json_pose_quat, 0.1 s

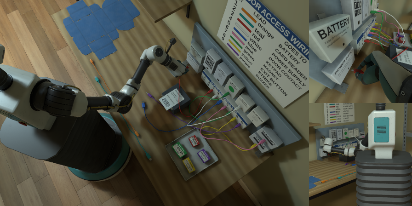R 501 -557 62, 49 -33 -81, -56 -83 0, 1, tips 16 35 123, 17 57 125, 7 45 63, -10 43 56, -22 42 51. Base. Camera -153 -658 1216, 32 16 -93, 33 -94 -5
{"arm": {"position": [0.501, -0.557, 0.062], "rotation": [0.091, 0.909, -0.278, 0.296], "gripper": 0.001, "thumb": [0.016, 0.035, 0.123], "index": [0.017, 0.057, 0.125], "middle": [0.007, 0.045, 0.063], "ring": [-0.010, 0.043, 0.056], "little": [-0.022, 0.042, 0.051]}, "base": [0.000, 0.000, 0.000]}

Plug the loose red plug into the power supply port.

{"arm": {"position": [0.503, -0.558, 0.060], "rotation": [0.102, 0.900, -0.307, 0.292], "gripper": 0.000, "thumb": [0.017, 0.045, 0.120], "index": [0.017, 0.046, 0.121], "middle": [0.007, 0.045, 0.062], "ring": [-0.010, 0.044, 0.055], "little": [-0.021, 0.042, 0.051]}}
